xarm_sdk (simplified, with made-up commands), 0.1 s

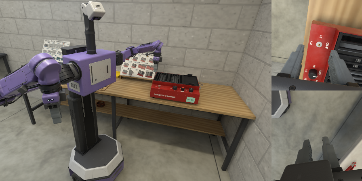R 337 -459 314, 0 0 -100, 82 -58 0, 24. L 333 466 281, 0 0 -100, -30 95 0, 49. Base. Camera 849 -709 682, -47 77 -43, 84 53 4
right.set_servo_cartesian([337.0, -458.6, 314.3, 179.9, 0.0, 54.6])
right.set_gripper_position(216)
left.set_servo_cartesian([333.0, 465.6, 280.7, 179.8, 0.2, -162.6])
left.set_gripper_position(440)
base.move(0.0, 0.0, 0.0)

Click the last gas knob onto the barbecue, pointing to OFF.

right.set_servo_cartesian([334.8, -459.1, 314.8, 179.8, -0.1, 54.6])
left.set_servo_cartesian([330.8, 465.1, 281.7, 179.9, 0.3, -162.6])
base.move(-52.4, -0.6, 1.5)
